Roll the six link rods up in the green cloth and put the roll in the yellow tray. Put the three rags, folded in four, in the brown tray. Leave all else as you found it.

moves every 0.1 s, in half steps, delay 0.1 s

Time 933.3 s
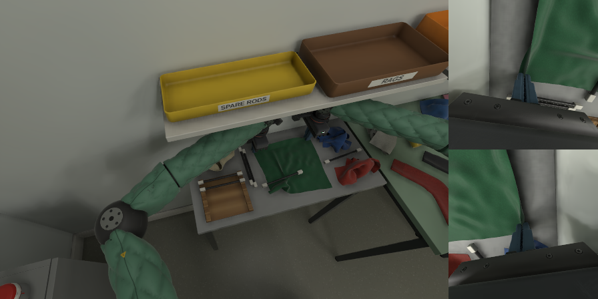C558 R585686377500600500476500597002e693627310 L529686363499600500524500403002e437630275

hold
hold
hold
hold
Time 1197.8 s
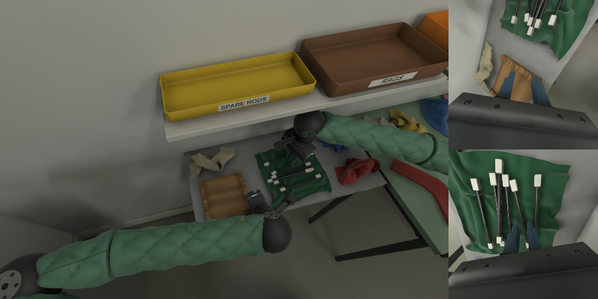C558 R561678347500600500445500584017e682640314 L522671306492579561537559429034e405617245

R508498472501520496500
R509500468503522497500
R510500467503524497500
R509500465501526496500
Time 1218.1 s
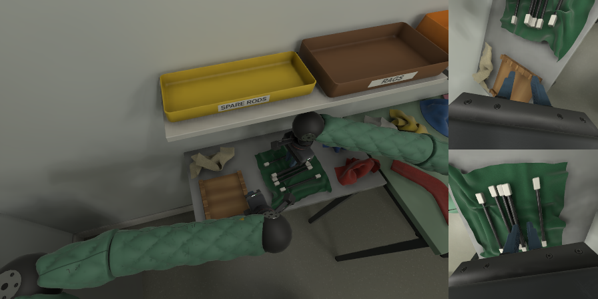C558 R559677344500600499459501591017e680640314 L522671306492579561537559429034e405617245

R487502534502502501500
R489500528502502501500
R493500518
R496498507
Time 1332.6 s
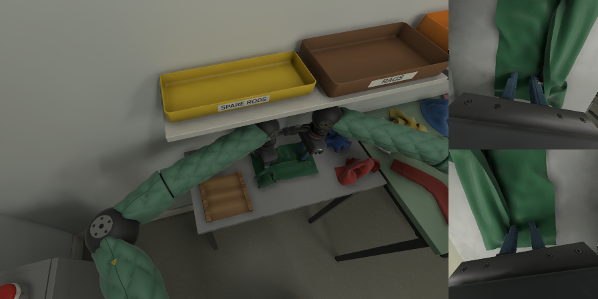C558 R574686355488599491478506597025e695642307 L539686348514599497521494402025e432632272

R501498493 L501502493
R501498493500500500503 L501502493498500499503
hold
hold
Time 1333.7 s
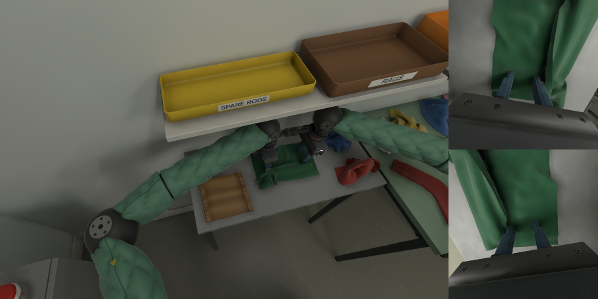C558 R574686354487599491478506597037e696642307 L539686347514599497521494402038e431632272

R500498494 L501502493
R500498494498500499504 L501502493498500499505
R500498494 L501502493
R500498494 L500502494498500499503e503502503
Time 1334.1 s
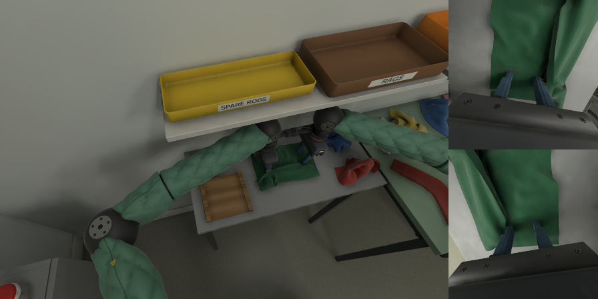C558 R575686354488599491478506597041e696642307 L539686346514599497521494402043e431632271

R500498494e495502503 L499502492e506504502
R500498494500500500505
R500498494 L501502493
R498500493 L501502493500500500505
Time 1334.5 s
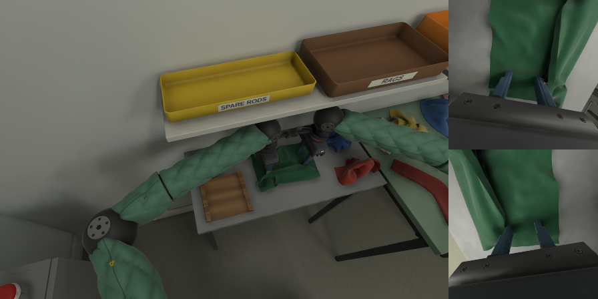C558 R575686353488599491478506597046e696641307 L539686346514599497521494402046e431631271

R500498494 L501502493
R500498494500500500504 L500502494498500499503
L500502494
hold
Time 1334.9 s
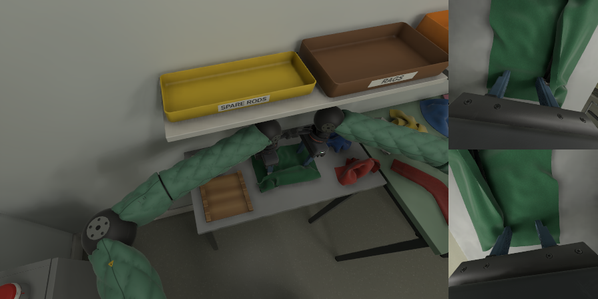C558 R575686352488599491478506597050e697641306 L539686345514599497521494402054e430631271

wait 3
R497494497500500500496 L500498497497500500495
R497490500500500500490 L500494500497500500491
R497486500500500500490 L499490502
R499484502 L499486502500500500495
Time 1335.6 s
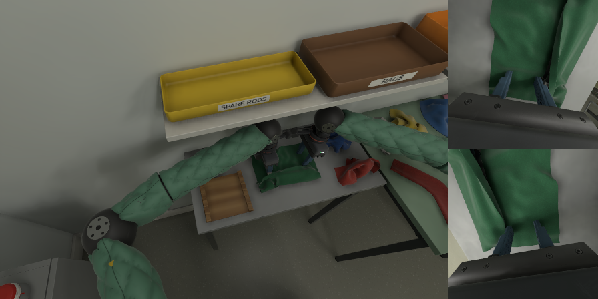C558 R575685353488599491478506597040e697641306 L539686345514599496521493402045e431631271

R499484502 L497486503
R497488503 L499488504
R497492503 L499492504
R497496503498504499500 L496494505500496500500
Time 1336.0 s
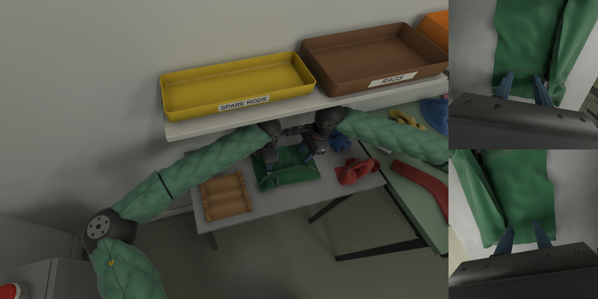C558 R575683354488599491478506597040e696640307 L539684346514599496521493402040e431630272

R499496504498508499500 L496494505500492500500
R499494504500510500500 L496494505500490500500
R500494506501514498500 L496494505500486500500
R500496506501518498500 L495496503502482501500
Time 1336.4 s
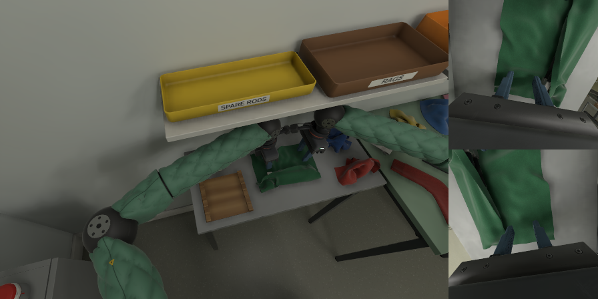C558 R575683355487599491483507598040e696640307 L539683347514599496525493404040e431630272

R500496506501522498500 L493496505502478501500
R500496506501524498500 L493496505499476502500
R502496507500528497500 L495494506499472502500e505496504
R501496508500530497500e490500505 L493496505500470503500
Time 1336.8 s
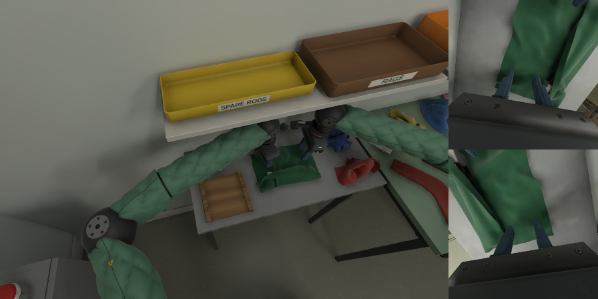C558 R575682356487599494500506600040e696640307 L538683349514599498542493409040e431629271

R501496508500532497500 L493496505500468503500e503498503
R501490508501532498497e490492505 L493492505499468502497
R502498507500534497500e492504503 L492500503499466502500e506514505
R502490510501536498500 L492492506500464503500
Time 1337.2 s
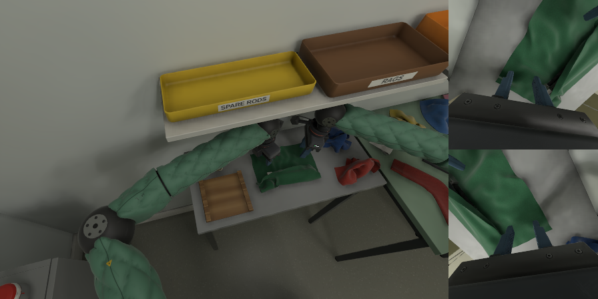C558 R575682359488599496523506597037e696638307 L536682350512599501561493421040e431626271

R502500507500538497500 L492500503500464503500
R503496508500538497500 L492496506500462503500
R503494508500536497500 L492496506500462503500
R503496508500538497500 L492496503499462502500
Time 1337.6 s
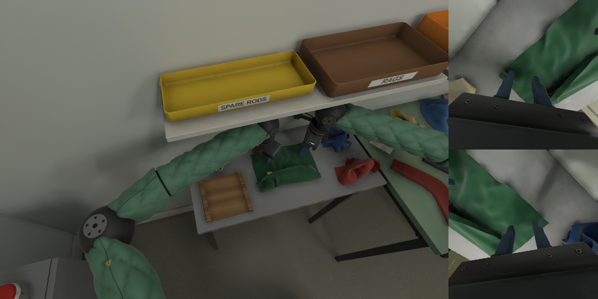C558 R576682361489599499545506589037e696639307 L535682352510599503578494438037e431627271

R503496508500538497500e489496506 L492496503499462502500e509498505
R502496507501538496500 L490496505500462503500
R503494508501536496500 L492494503500464503500
R502496507500534497500 L492496503499466502500
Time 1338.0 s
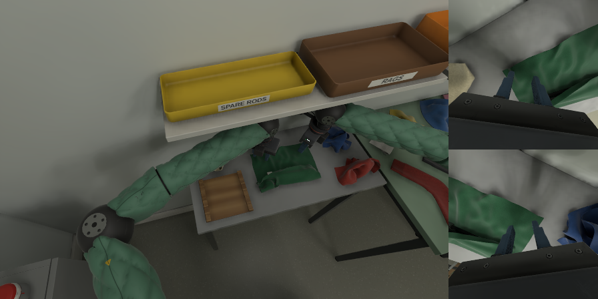C558 R577681363492600502570504571037e695637308 L533682353506600505593496465037e431625271

R503498508500536497500 L492498503497466503500
R503498508500534497500 L492498503499466504500
R503496505501532498500 L493498502500468503500
R502496504501530498500 L493496502499470502497
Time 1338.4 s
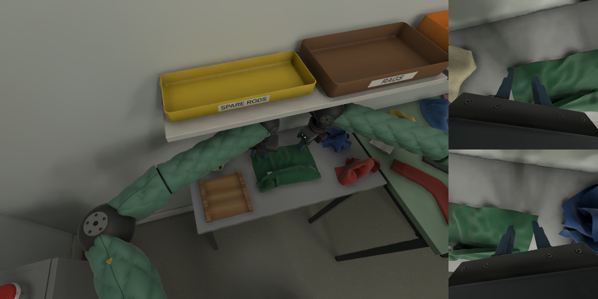C558 R578681365494600503586503551037e694638308 L532682354503600505599498489037e432625272

R502496504500528497500 L492496501499472502500e509502508
R502496507500526497500 L493496502499474502500
R502496504500522497500 L493498502499478502500
R500498503500520497500 L494500500499480502500
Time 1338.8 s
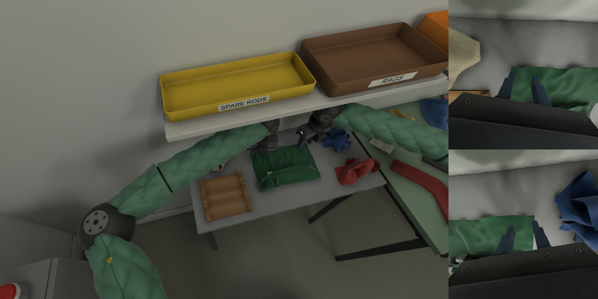C558 R579681367496600504594502533037e694637309 L531682355501600505600499508034e433624273

R500496503500516497500 L496496502500482503500
R500496503500512497497 L496496502500486503500
R500496500498510499500 L497496500499492502500
R499496502 L497498500498496499500
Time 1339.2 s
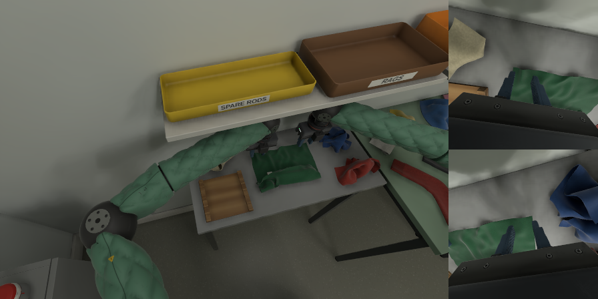C558 R579681368499600504597500523037e692637309 L530682356498600504598501520034e433624273

R499500502498502499500 L497500500498498499500
R500506500 L497506500
R498510499498500499500 L498508499497500500500
R498508499 L498508499
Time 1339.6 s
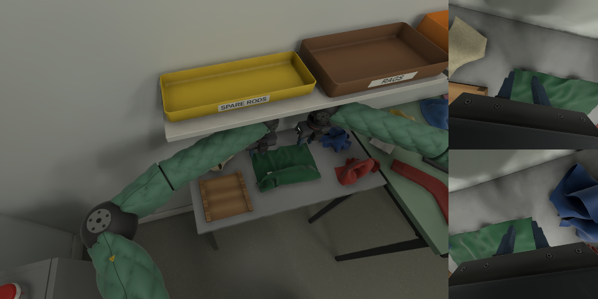C558 R579683368499600503598500521034e692638309 L530683356499600503598500521034e434625273

R498504499 L500504497
L500500497
R500496497
hold
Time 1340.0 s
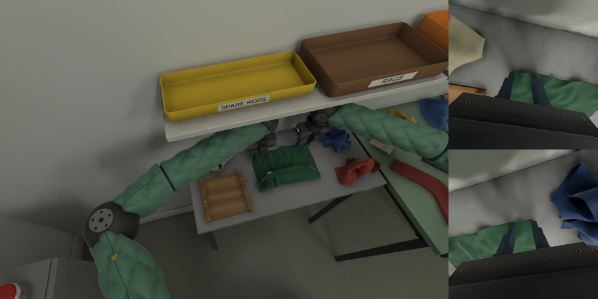C558 R579684368499600502598500521034e692638309 L530684356499600502598501521034e434625273

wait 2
R498500496 L498502499e508504507
R498506496498500499500e486508507 L500506497498500499500
R498508496497500500500e486506507 L498508496
R497508497497500500500 L498508496
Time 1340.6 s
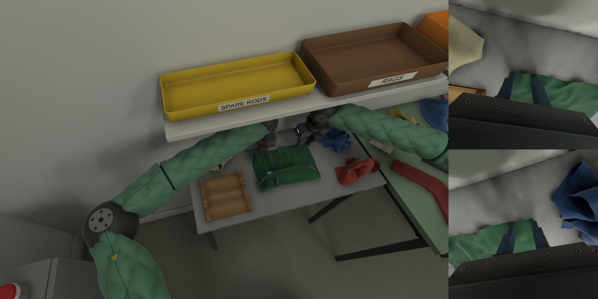C558 R579685368500600502598500521034e691638310 L530685356499600501598501521034e434625273

R495508496 L498508496497500500500
R497506495 L500506497
hold
hold
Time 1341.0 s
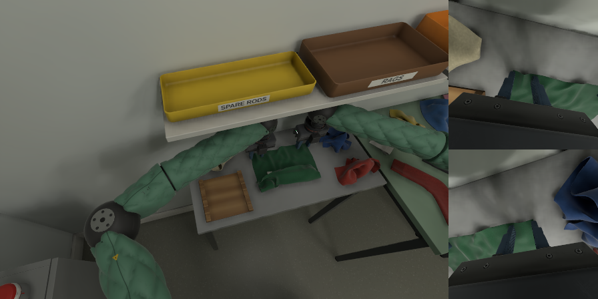C558 R579687367500600501598500521034e691639310 L530687356499600500598501521034e434626274

R498500499500500500497 L498504499500500500496
hold
R498500499500500500496
hold
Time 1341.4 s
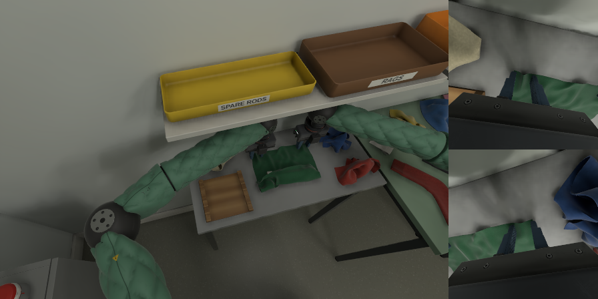C558 R579687367500600501598500521030e691639310 L530687356500600500598500521030e434626274

R498500499500500500497 L497504497500500500497
hold
hold
R498500499500500500497 L500504497500500503497
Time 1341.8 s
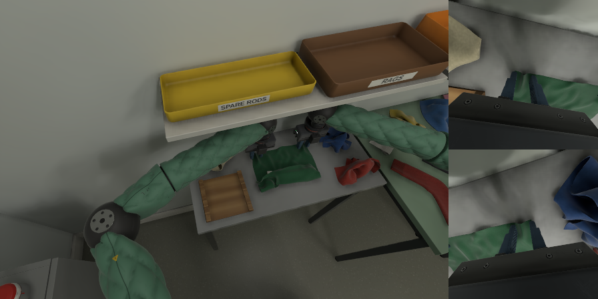C558 R579687367500600501598500521027e691639310 L530687356500600500598500521027e434626273

hold
hold
hold
R498500499500500500497 L497504497500500500497
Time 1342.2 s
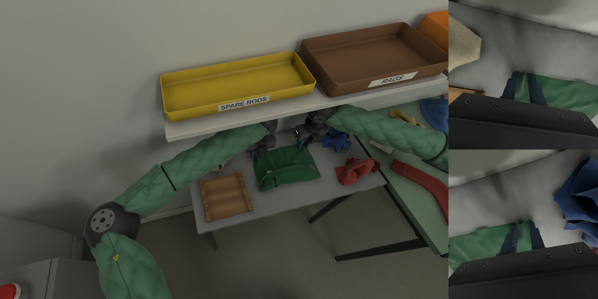C558 R579687367500600500598500521024e691639310 L530687356499600500598501521024e434626274

hold
hold
hold
R498500499500500500497 L498504499500500500497
hold
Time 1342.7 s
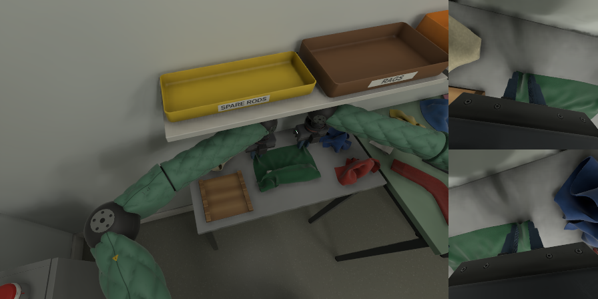C558 R579687367500600500598500521018e691639310 L530687356500600500598500521018e434626274

hold
L497504497
R501500498500502500497 L497504497499498502497
hold
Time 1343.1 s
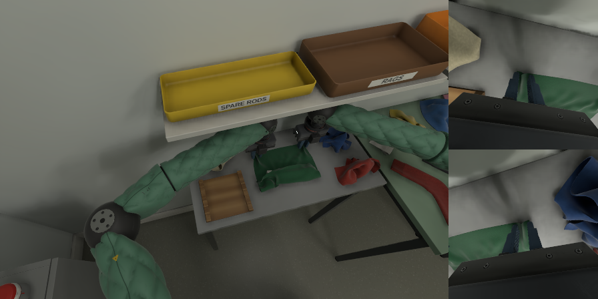C558 R578687367500600500598500522016e691639310 L530687356500600500598500521016e434626274

hold
L497504497
R500500497501500498496 L497504497500500500496
hold
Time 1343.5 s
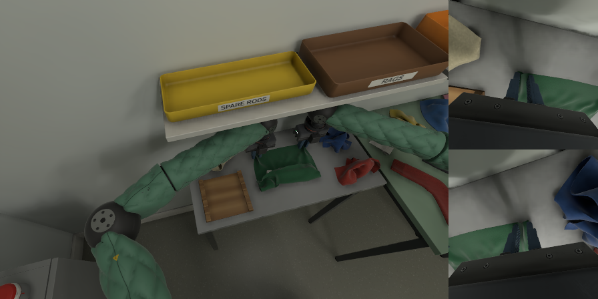C558 R578687367499600500598501521012e691639310 L530687356500600500598500522012e434626274

hold
hold
R501500498500500500497 L497504497500500503497
R501500498500500500507
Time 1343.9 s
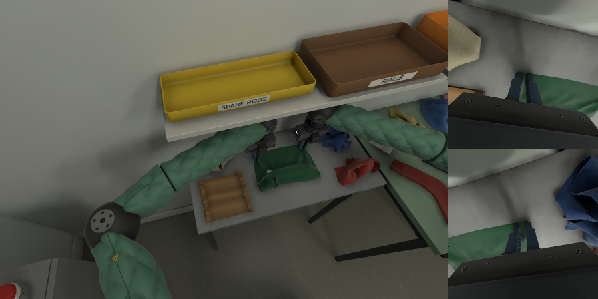C558 R578687367500600501598500521012e691639310 L530687356500600500598500522012e434626274

hold
L497504497500500500500
R502500501500500497497 L497504497500500500497
hold
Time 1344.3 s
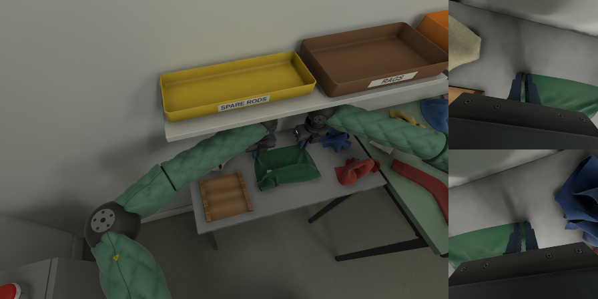C558 R578687367499600500598501521010e691639310 L530687356500600500598500522003e434626274

R503500500 L494504498499500502505
R504500498501500498504 L494504498
L494504498500500503503
hold
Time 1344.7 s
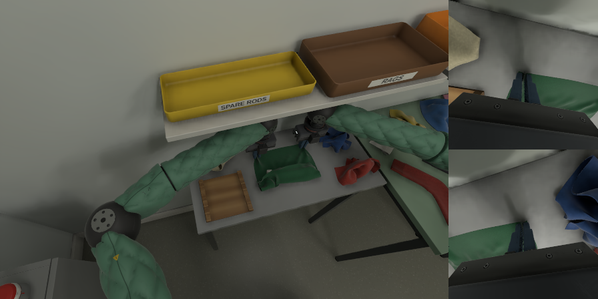C558 R578687367499600500598501522004e691639310 L530687356500600500598500521007e434626274

R503500500500502500497
hold
hold
R504500501500500497505
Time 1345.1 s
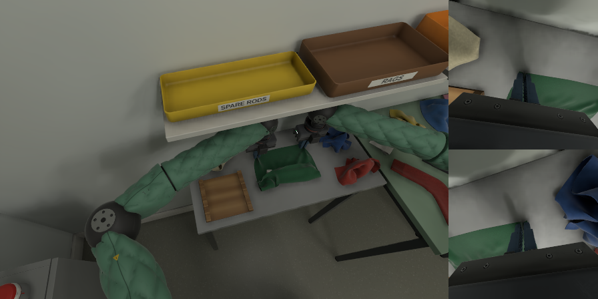C558 R578687367499600500598501521002e691639310 L530687356500600500598500521004e434626274

R504500501500500497504 L493504496499500502497
hold
hold
L494504498500500503504
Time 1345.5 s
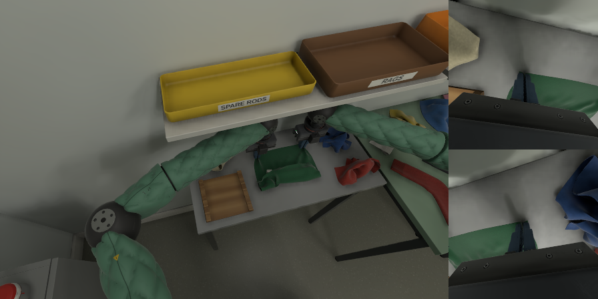C558 R578687367499600500598501521004e691639310 L530687356500600500598500521002e434626274

hold
hold
hold
hold
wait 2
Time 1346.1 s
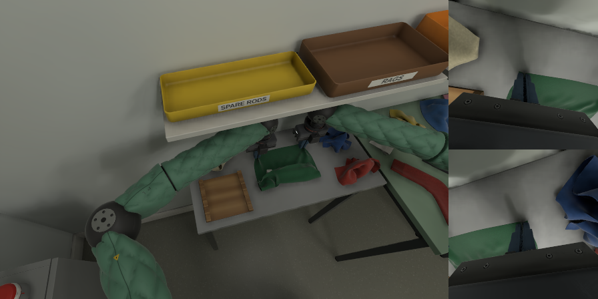C558 R578687367499600500598501521004e691639310 L530687356500600500598500521003e434626274

hold
hold
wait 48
R504496498503496500500 L493500496500504500500
R503492497504490501500 L495496496503508500500
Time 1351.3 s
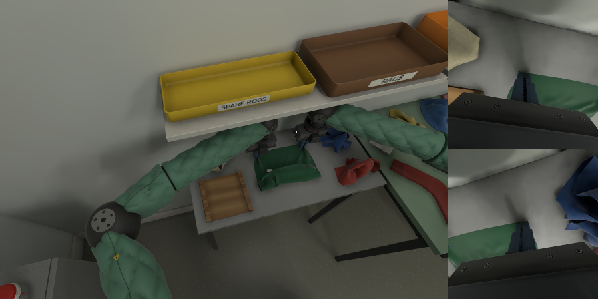C558 R578686367499600500598501522004e691639310 L530687356500600500598500521003e435626274

R501488496504488501500 L497492495506512500500
R501484493506486502500 L497486495507516498500
R501482493506482505495 L497482495507518498495
R501484493506480505500 L498484493507520498500
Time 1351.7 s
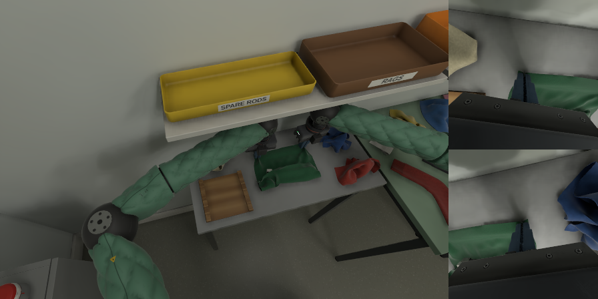C558 R578684366495600504594504533003e694639308 L531685356502600504599497510002e432626272

R501486493505478504500 L498486493507522498500e493498496
R501486493505478504500 L498486493508522497500
R501484493506476505500 L498484493508524497500
R502484491508472507500 L498486490508528497500
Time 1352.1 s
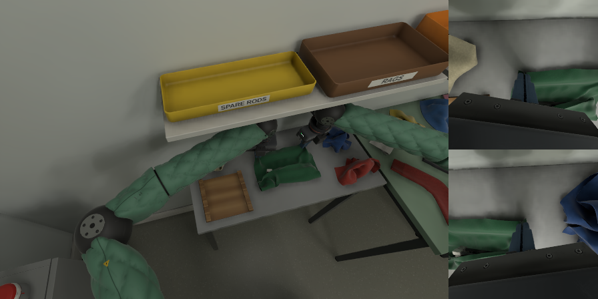C558 R577682365490599506588506547002e696639307 L532682355506599510600494493002e429625270

R502486489509470505500 L496486489507530498500
R502486489509468505500e511500494 L498486487510532498500
R504486490509468505500e511498494 L499486489510532498500
R505486488506468505500 L498486487510532498500
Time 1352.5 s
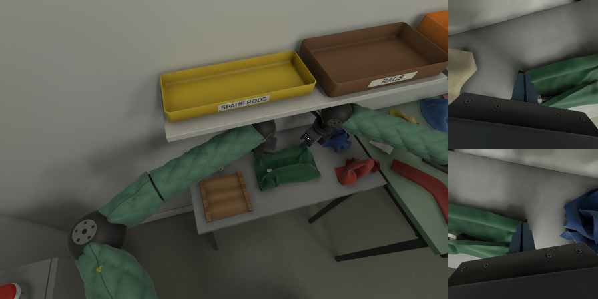C558 R577679363483598509575507566002e700638305 L532680353511598514596493471002e426626267

R505488488506468505500 L498488487508532499500
R505488488509466505500 L496488486508534499500
R506488487509468505500 L496488486508532499500
R505490485507468504500 L496488486510532498500
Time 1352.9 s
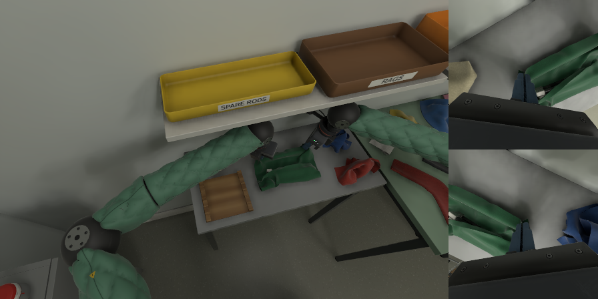C558 R578677360476597509558506581002e704639302 L533678350517597517586494450002e423627265

R505490485510468504500 L496488486511532499500e486502488
R505490485510468504500e512504492 L496490486510530501500e491504489
R507490485510468504500 L497490482510532501500e488506490
R507488485510468504500e513500491 L497488482510532501500
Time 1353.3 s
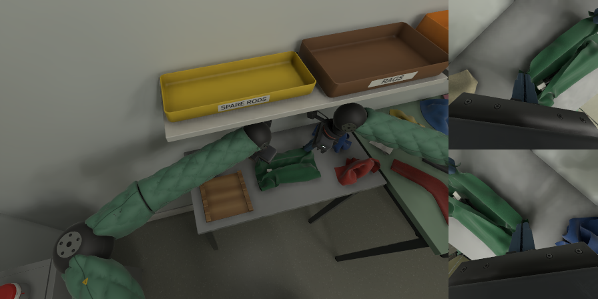C558 R578676358470595509538503592002e708640300 L534676348522595520573497432002e420627262

R507492480510466504500 L496490480511534499500
R506484481512466505500 L497486482513534500500
R507492480510466504500 L497494479513534500500
R507492482510468504500 L499492480510532501500
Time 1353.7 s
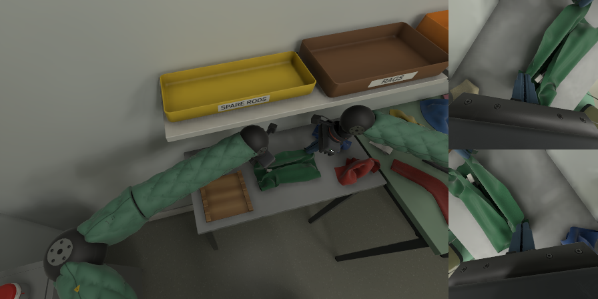C558 R579674354464593508515497599002e712641297 L535675344528593522555503416002e416628259

R507492482510470504500 L496492480510530501500
R507492482510472504500 L494492482510528501500
R507490482509474502500 L496492483510526501500
R507492485509478502500 L497492485507522501500
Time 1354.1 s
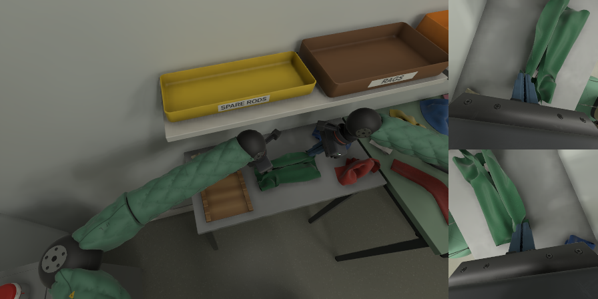C558 R579674351459591507497491600002e714642295 L535674341533592523539509408002e414629256

R505494488507482501500 L495492488506518502500
R505496491506486500500 L494494489504514501500
R504496495503492500500
L494498495502502501500
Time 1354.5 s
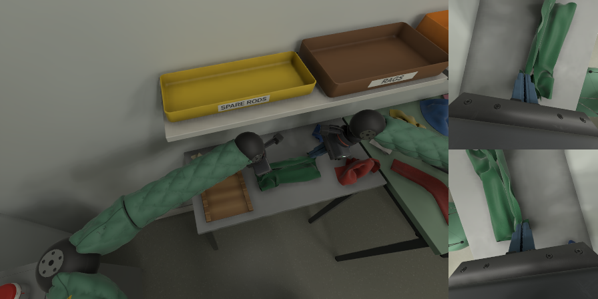C558 R579673348457590506485487598002e716642293 L536673339536590522527512405002e413630255

R504496498
hold
R504496498503498497500 L494496498500502503500
R504496498505492497500 L495496496502508504500
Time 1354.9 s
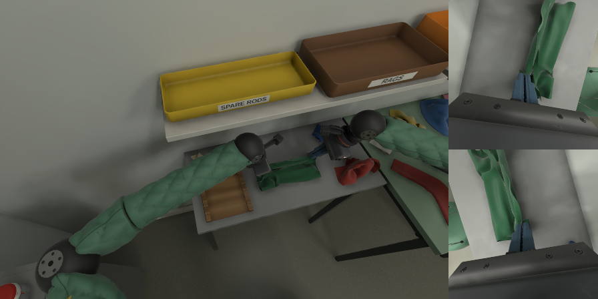C558 R580673348457590506484487598002e717642293 L536673339536590522526513404002e413631254

R503494497505486497500 L495496493506514505500
R504494495508482497500 L497496492508518507500
R504496493511480496500 L495496490509520508500
R505496491514476496500e499496502 L498496490509524508500
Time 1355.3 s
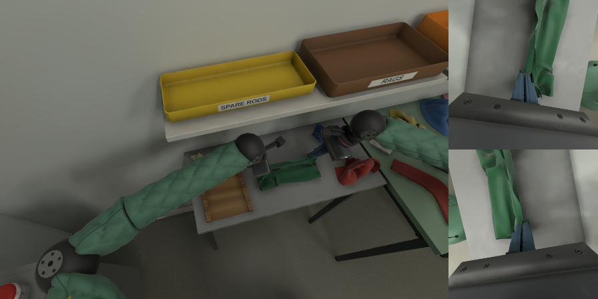C558 R580673347457590505473482594002e717643293 L536673338536591522514518403002e412631254

R504494490514474496500 L496496489512528508500
R504494490515472497500 L496496489512530508500
R502496489515470497500 L496496489513530509500
R504496490515468497500 L499496489512530510500
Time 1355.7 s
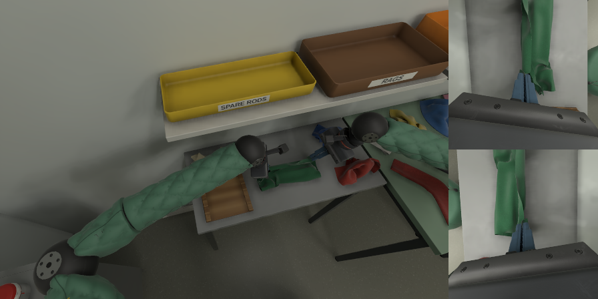C558 R580673345457590506455473585002e718642292 L536673336537590522493527404002e412631254

R504496490515468495500 L499496489512530510500e505498504
R502496489515470495500 L500498487512530508500e503498503
R502494489515470497500 L499496486512530508500
R503500487515470497500 L499500486512530508500
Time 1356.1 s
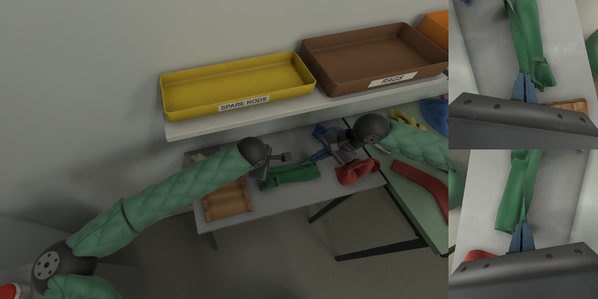C558 R580673343457590506437466570002e718642291 L537673334536590522472534410002e412630253

R502494489514470496500 L499492489512530508500
R500496487514470496500 L499498489511530509500
R500498487513470498500 L499498489511530509500
R503498487514468496500 L500500487511530509500
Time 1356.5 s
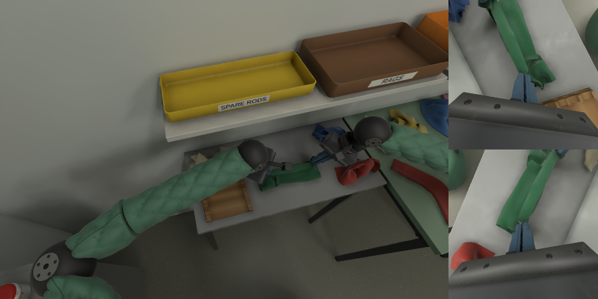C558 R580673341457590505424461552002e719642291 L538673332536591522452538421002e411630253

R502500486514468496500 L500500484511532509500
R502500486514468496500 L500500484511534509500e505502504
R503502484514466496500 L500502484511534509500e502498504
R503502484512466495500e496500505 L502502486511532509500
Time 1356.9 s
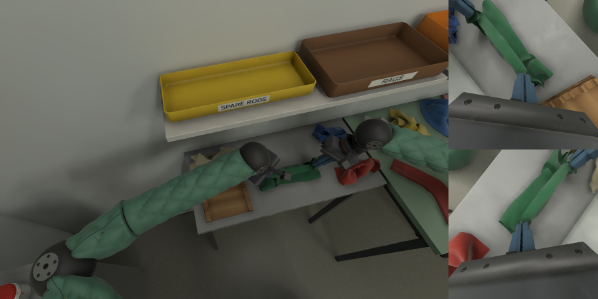C558 R581673339458591504414459531002e720642290 L538673330535591520434540436002e411630253

R502504486512468495500 L502504486509532508500
R500496487514470496500 L502498486509530508500
R502506486511472496500 L500506484509528508500
R502502489510476498500 L500502487508526507500
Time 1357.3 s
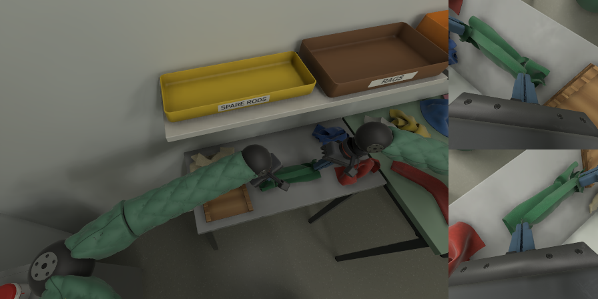C558 R581674336460592504409460507002e720642290 L539675327534592519420539455002e411628253

R501500490508478497500 L501500490506522505500
R501500490508482497500 L501500490506518505500
R499500492507486498500 L499500492505514504500
hold
